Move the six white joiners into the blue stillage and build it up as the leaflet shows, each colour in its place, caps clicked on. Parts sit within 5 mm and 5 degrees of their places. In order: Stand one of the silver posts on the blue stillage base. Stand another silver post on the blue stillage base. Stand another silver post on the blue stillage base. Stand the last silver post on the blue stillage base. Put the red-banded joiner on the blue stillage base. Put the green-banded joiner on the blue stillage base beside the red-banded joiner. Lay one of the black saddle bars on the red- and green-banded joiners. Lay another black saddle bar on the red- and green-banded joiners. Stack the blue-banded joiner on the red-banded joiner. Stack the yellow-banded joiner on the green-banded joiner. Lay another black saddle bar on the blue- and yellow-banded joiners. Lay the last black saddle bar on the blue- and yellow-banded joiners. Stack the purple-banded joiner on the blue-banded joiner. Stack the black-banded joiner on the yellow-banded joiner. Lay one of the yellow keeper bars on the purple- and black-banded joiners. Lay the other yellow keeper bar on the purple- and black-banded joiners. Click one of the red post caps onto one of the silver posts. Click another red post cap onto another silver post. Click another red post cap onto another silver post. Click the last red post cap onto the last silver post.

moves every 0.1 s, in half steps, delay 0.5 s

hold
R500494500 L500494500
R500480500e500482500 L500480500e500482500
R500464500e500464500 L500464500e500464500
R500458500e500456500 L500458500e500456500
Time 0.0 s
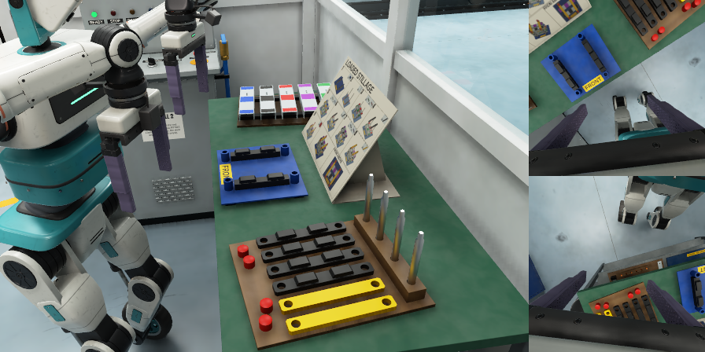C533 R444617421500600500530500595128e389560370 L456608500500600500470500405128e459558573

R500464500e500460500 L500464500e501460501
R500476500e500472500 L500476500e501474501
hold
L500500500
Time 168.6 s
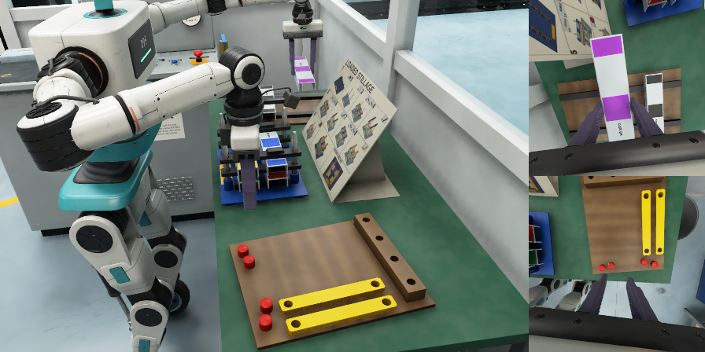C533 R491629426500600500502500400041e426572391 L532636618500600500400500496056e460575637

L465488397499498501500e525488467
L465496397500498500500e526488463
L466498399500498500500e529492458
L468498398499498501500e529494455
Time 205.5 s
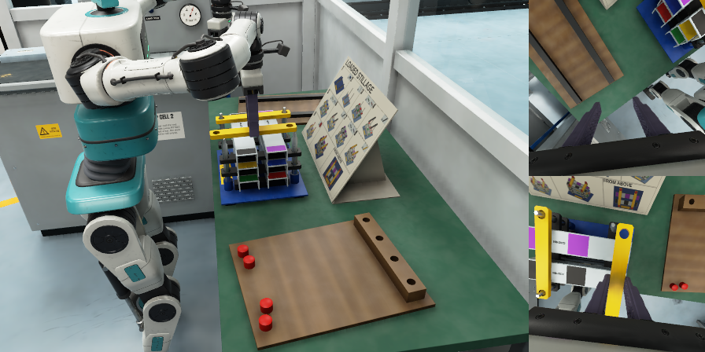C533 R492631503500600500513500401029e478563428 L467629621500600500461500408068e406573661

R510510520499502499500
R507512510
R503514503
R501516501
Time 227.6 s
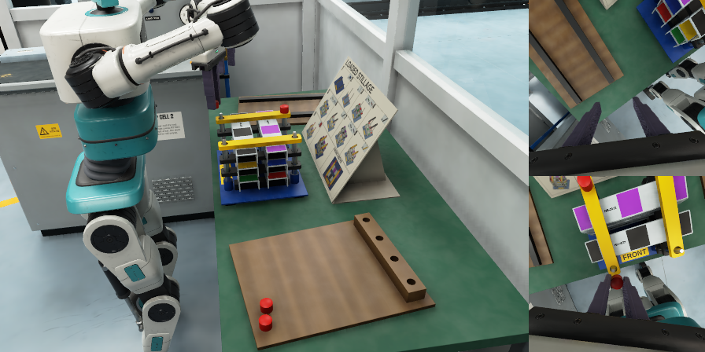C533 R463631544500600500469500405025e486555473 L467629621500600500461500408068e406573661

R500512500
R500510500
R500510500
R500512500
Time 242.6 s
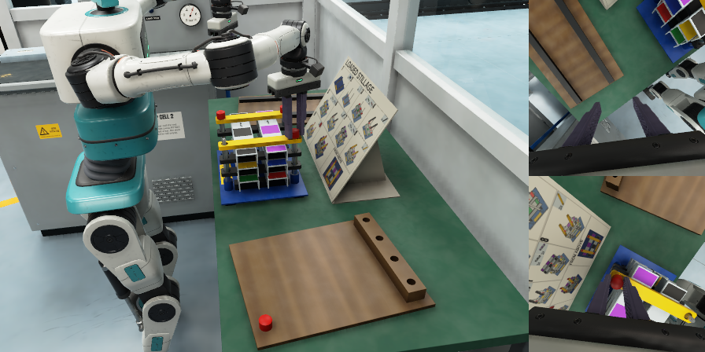C533 R519640512500600500411500455036e486566445 L467629621500600500461500408068e406573661

R493458456
R487482428499496501500
R484506410499494501500
R482522401500494500500
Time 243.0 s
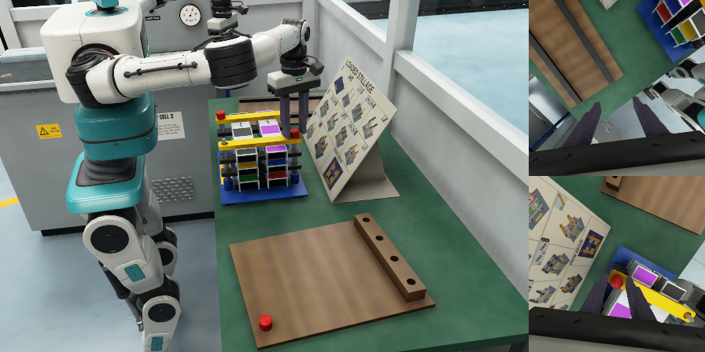C533 R519638512500600500411500455039e486565445 L467629621500600500461500408068e406573661

R480526403500494500500
R481530404499494501500
R481530404499494501500e446516433
R483530403499494501500
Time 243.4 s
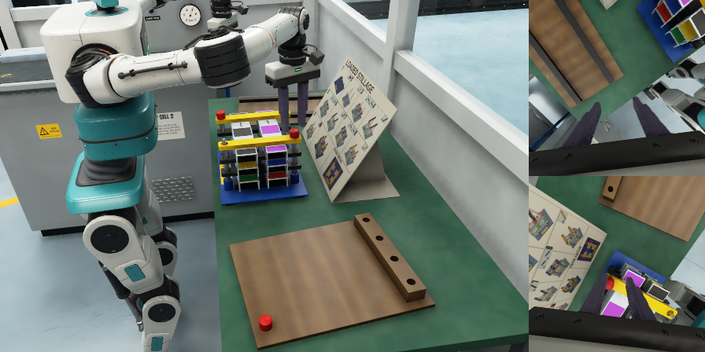C533 R517631503500600500412500453039e482562436 L467629621500600500461500408068e406573661

R483528403500494500500
R481528404499494501500
R481530404499494501500
R483530403499494501500
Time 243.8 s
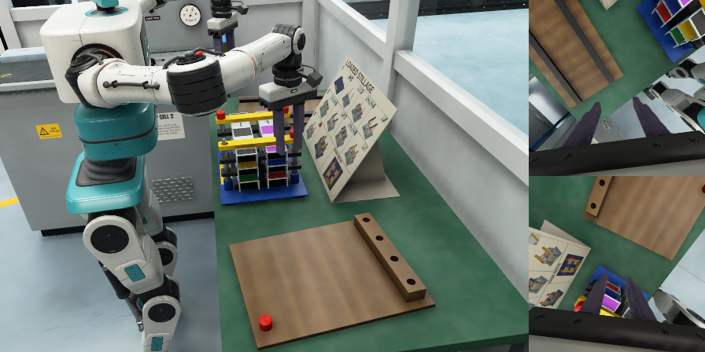C533 R513636481501600500414501449039e472567418 L467629621500600500461500408068e406573661

R483530403500494500500
R481528404500494500500
R481528404499494501500
R483530403499494501500
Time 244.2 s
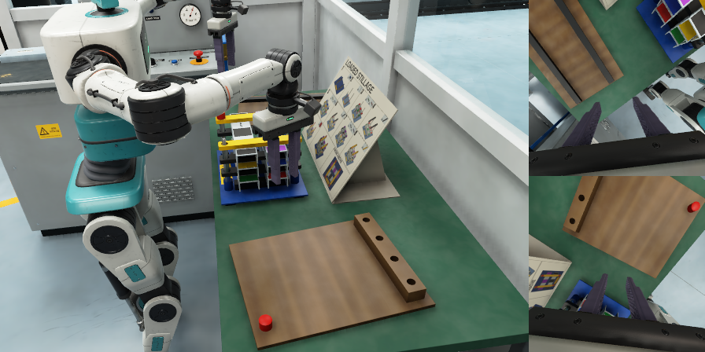C533 R509642460500600500416500445039e458572405 L467629621500600500461500408068e406573661

R484530404499494499500
R481528404499496499500
R481528404497496500500
R483528403499494501500
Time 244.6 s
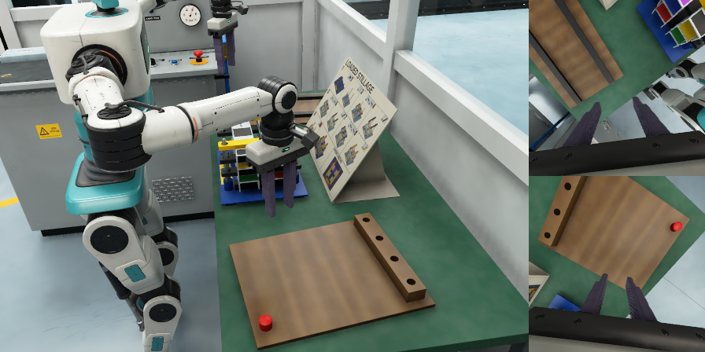C533 R506649439500600501419501441039e444578396 L467629621500600500461500408068e406573661

R483528406500494500500
R485526417499494499500
R487522428
R490516447500498500500
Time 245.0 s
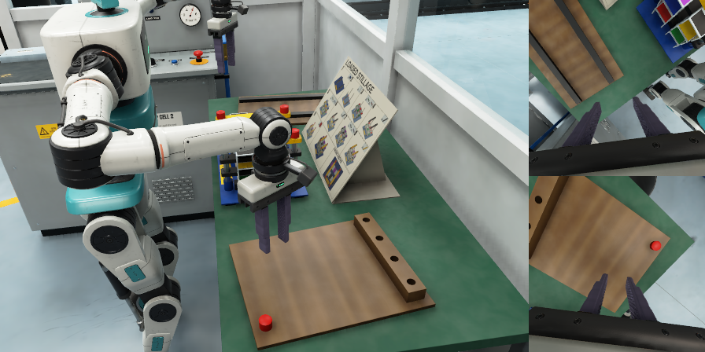C533 R502655418500600501422501438039e431581392 L467629621500600500461500408068e406573661

R492510464500498500500
R497504481
R500502494
hold
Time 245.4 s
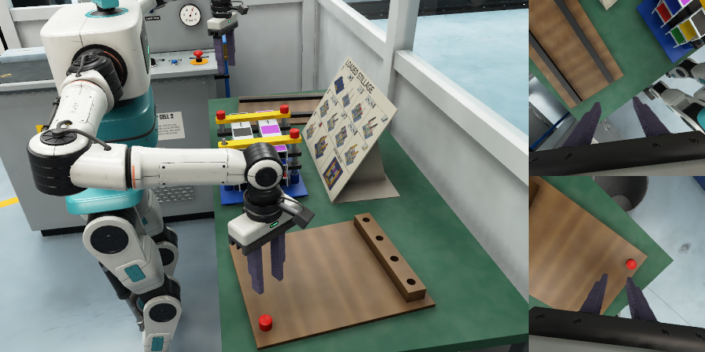C533 R498661398500600501425500434039e424583390 L467629621500600500461500408068e406573661

hold
R500512500
R500524497
R500538497
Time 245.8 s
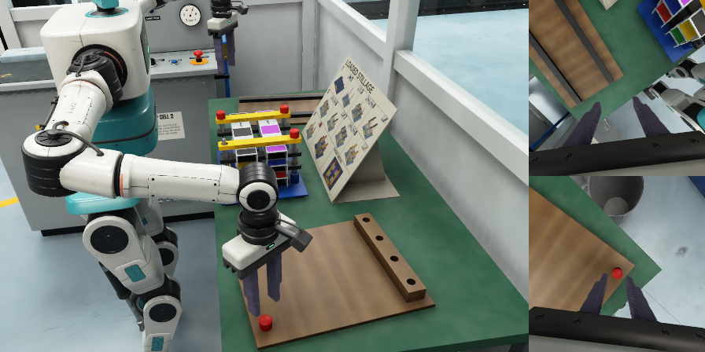C533 R496664389500600501426501433039e423583390 L467629621500600500461500408068e406573661

R500544500
R501542501
R500536500
R500526500
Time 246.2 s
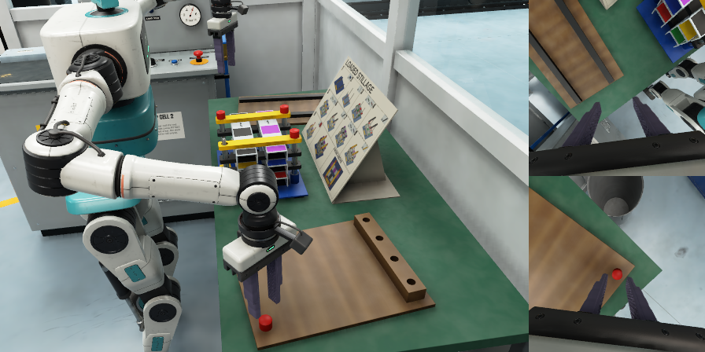C533 R497666389500600500425500433039e423583390 L467629621500600500461500408068e406573661

R500514500
R500506500
hold
hold
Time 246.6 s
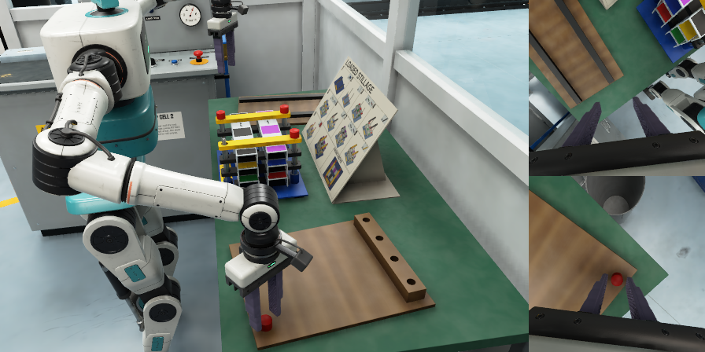C533 R497675389500600500425500433039e425583391 L467629621500600500461500408068e406573661

R500500500500500500461
hold
hold
hold
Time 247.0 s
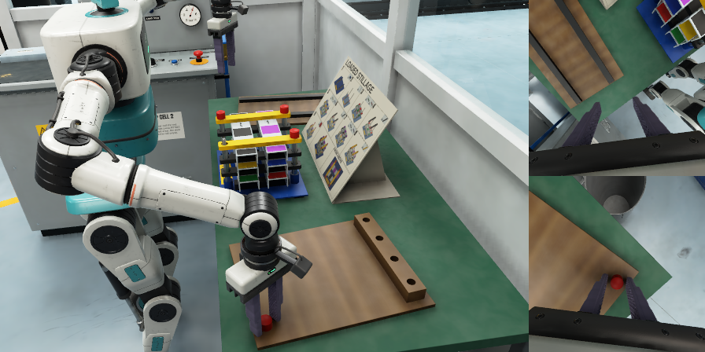C533 R497678389500600500425500433039e427583391 L467629621500600500461500408068e406573661

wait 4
R500498500
R500488500
R500472500
R500454500
R500446500e485506498 Le501500501
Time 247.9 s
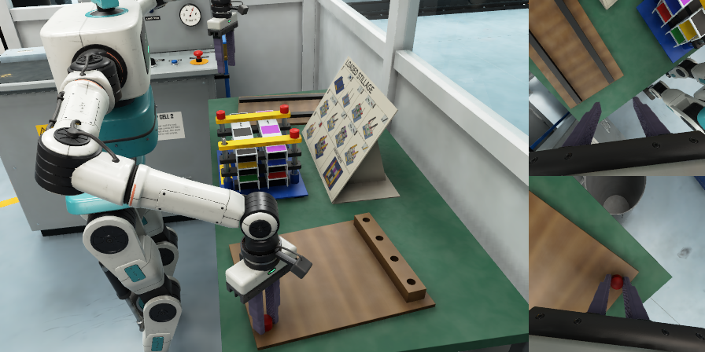C533 R497678389500600500426500433025e427583391 L467629621500600500461500408068e406573661

R500464500
R501488501
hold
hold
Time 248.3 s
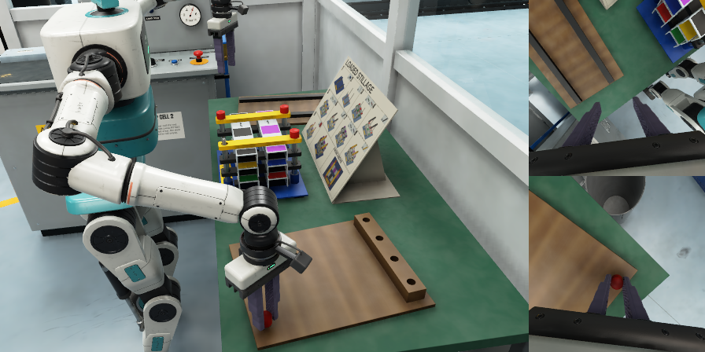C533 R497673389500600500425500433025e426582391 L467629621500600500461500408068e406573661

R508494517500498500500
R516488536500494500500
R524482557499492501500
R527478572500490500500
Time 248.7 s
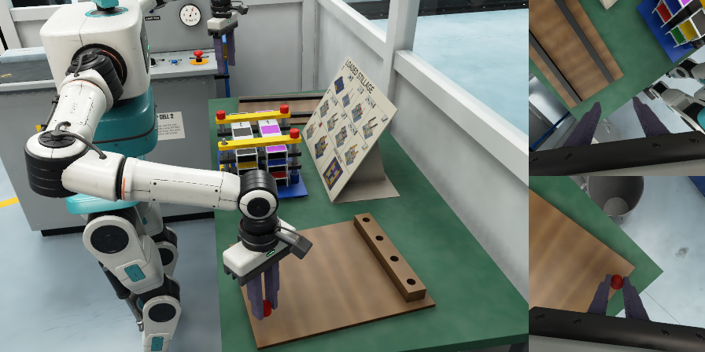C533 R497667389500600500425500433025e423583390 L467629621500600500461500408068e406573661

R529474587500488500500
R527472596500486500500
R521472602501486501500
R517470603501486501500
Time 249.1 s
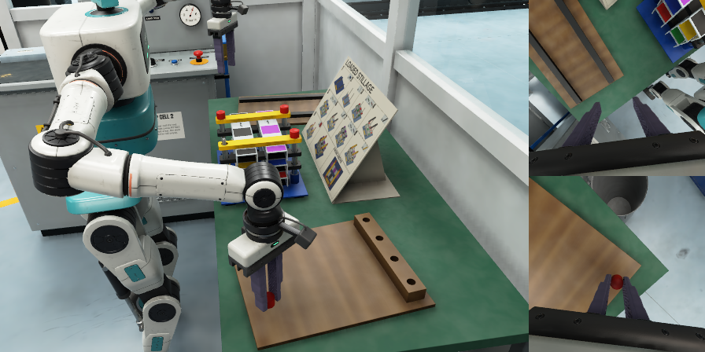C533 R499665394500600500427500431025e425583391 L467629621500600500461500408068e406573661

R511470605503486500500
R505470605501486499500e546482518
R497472605500484500500e547478522
R493470606501484501500e551480524
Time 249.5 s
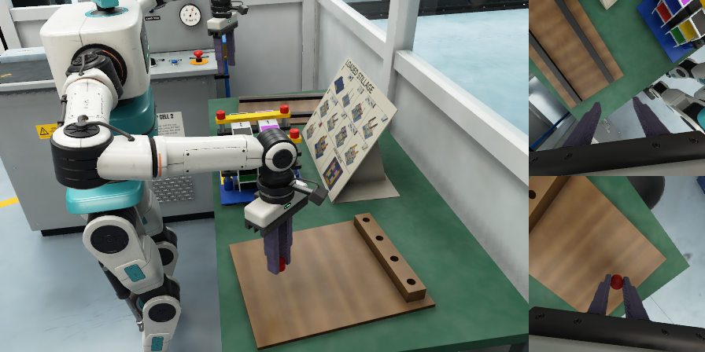C533 R505660414500600499434499425025e433581392 L467629621500600500461500408068e406573661

R486470604501484501500e545480524
R479470602501484501500
R472470600503484500500
R466470600503484500500
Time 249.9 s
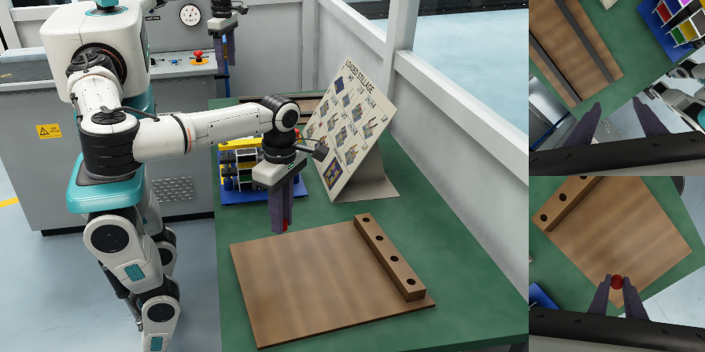C533 R507653437500600499443500418025e443578395 L467629621500600500461500408068e406573661

R458470597500484500500
R452470594500482500500
R445472589501482501500
R439472584501482501500e541470546
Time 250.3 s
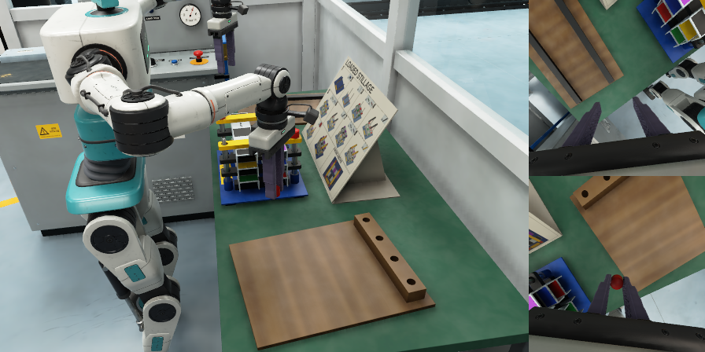C533 R503647459500600499453499412025e454574401 L467629621500600500461500408068e406573661

R432470580501482501500e538466549
R426470574501482501500e534464550
R430476560501482501500
R439480546501484501500
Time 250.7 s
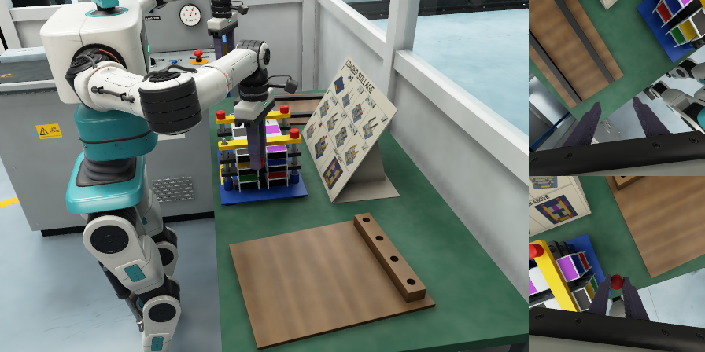C533 R493640480501600499465499406025e464569410 L467629621500600500461500408068e406573661

R451484533501490501500
R466488522501492501500
R482494510
hold
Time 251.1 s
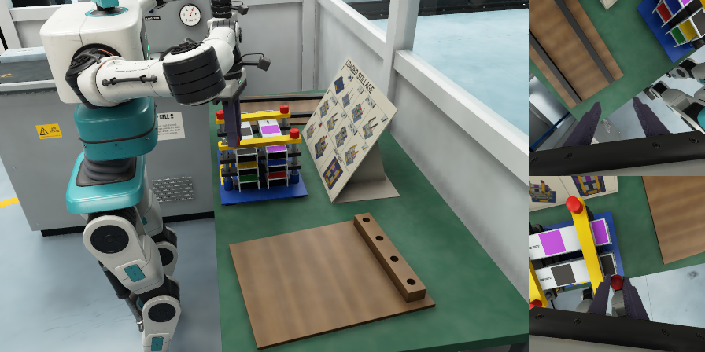C533 R478634497501600499478499402025e473562421 L467629621500600500461500408068e406573661

hold
R512506511
R520512520
R517516517
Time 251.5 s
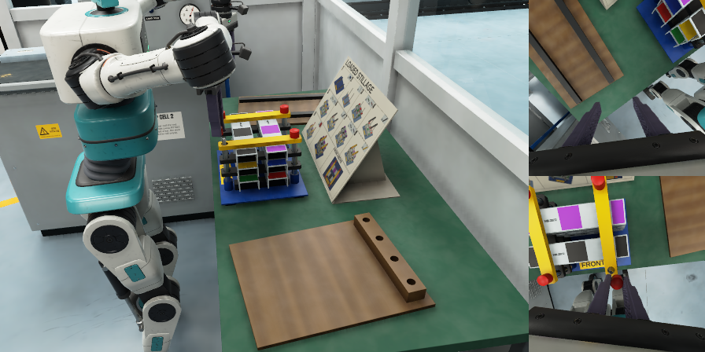C533 R469631503500600500486500401025e476558428 L467629621500600500461500408068e406573661

R509516508
R503514503
R501512501
R500510500
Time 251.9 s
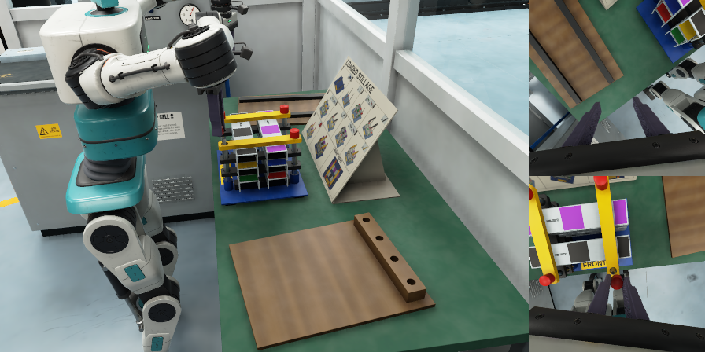C533 R470631505500600500486500401025e477558429 L467629621500600500461500408068e406573661

R500510500
R500512500
R500512500
R500514500
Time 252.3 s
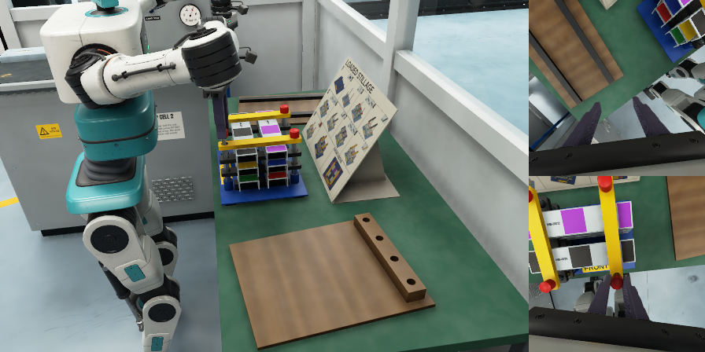C533 R472635506500600500486500401025e479559432 L467629621500600500461500408068e406573661

R500516500
R500516500
R500516500
R499520499
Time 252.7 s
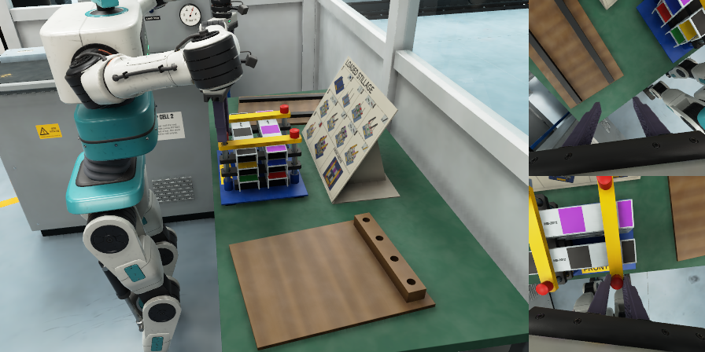C533 R472637506500600500486500401025e480561432 L467629621500600500461500408068e406573661

R499522499
R499522499
hold
R497510497
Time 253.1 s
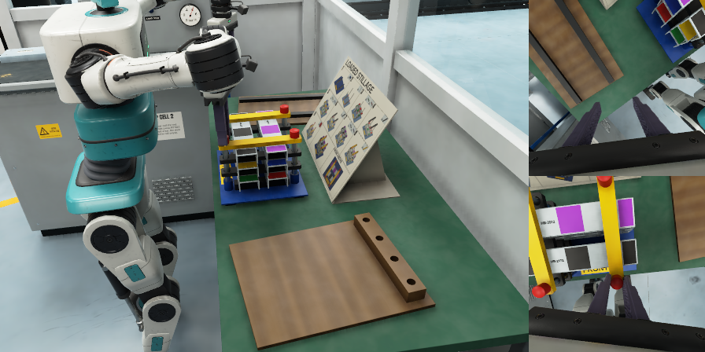C533 R472639507500600500486500401025e480562432 L467629621500600500461500408068e406573661

R497502497
R499500499
hold
hold
hold
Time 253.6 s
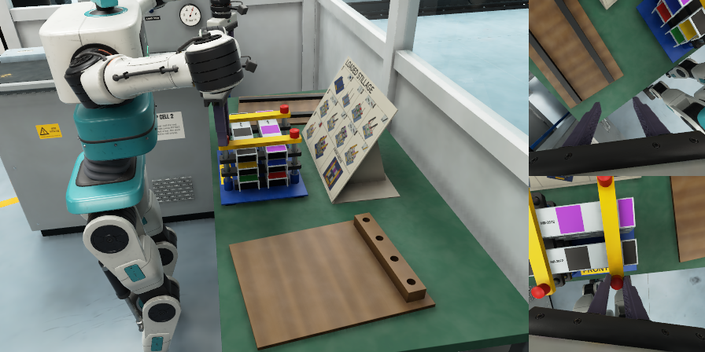C533 R472640507501600500486500401025e480562433 L467629621500600500461500408068e406573661

R499500499500500500514
hold
hold
hold
R500500500499500501500
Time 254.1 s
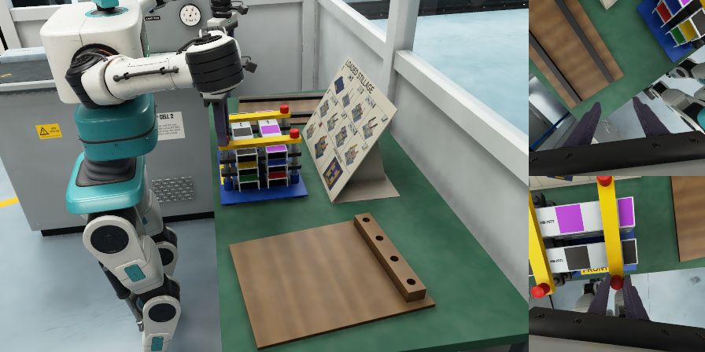C533 R472640506500600500486500401025e480562432 L467629621500600500461500408068e406573661

hold
R500496500
R500482500
R503462500
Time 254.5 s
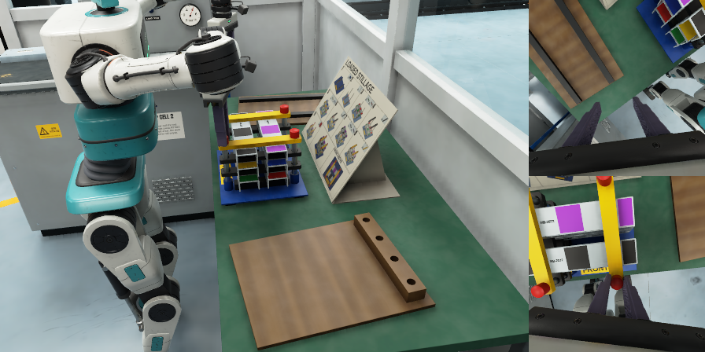C533 R472640506501600500486501401033e480562432 L467629621500600500461500408068e406573661

R503442500e488468495
R500428500500500500531e485460495
R499424501
R500430500
